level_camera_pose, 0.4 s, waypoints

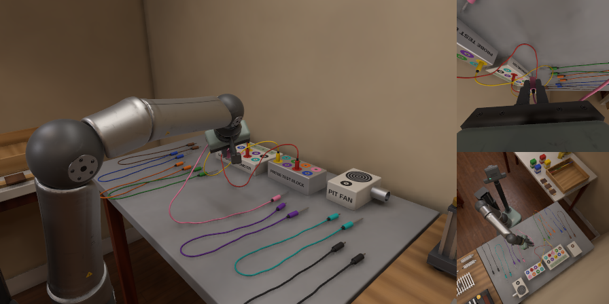R -13 338 855, -2 72 69, -95 19 -23, 12. Base. Camera 469, -1 37 93, 100 3 0
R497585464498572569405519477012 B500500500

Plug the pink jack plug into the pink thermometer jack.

R495578476527579555409502542000
